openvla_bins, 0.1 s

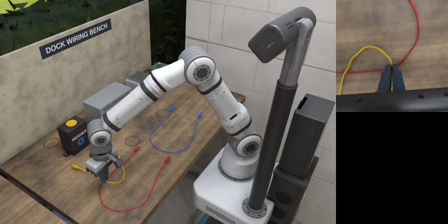R -234 242 1079, -6 79 61, -55 48 -68, 3. Camera 1761, -1 -81 -58

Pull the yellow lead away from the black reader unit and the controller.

134 136 129 128 128 128 1
